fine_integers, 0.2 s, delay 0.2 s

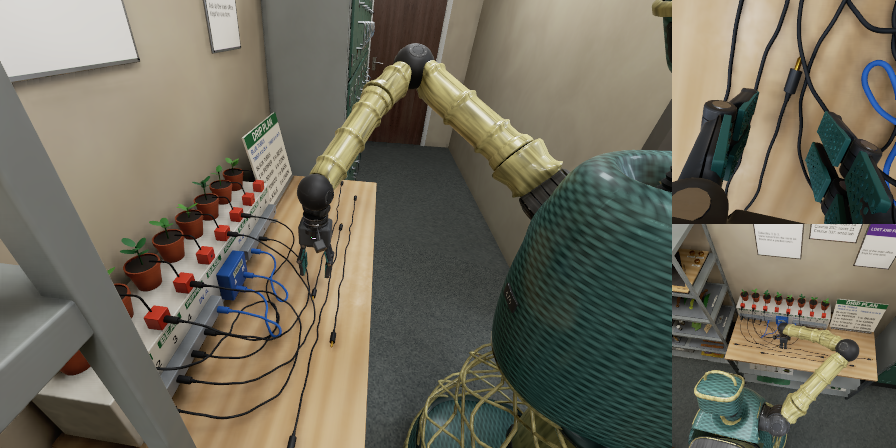R 637 -134 81, 0 0 -100, 100 7 0, 55. Base. Camera 488 494 652, 13 -82 -55, -98 -17 3
63661,-13410,8066,-21444,-22930,-11,5462,0,0,0

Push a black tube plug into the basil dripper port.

63835,-16806,5633,-21537,-22849,-10,2461,-3,0,0
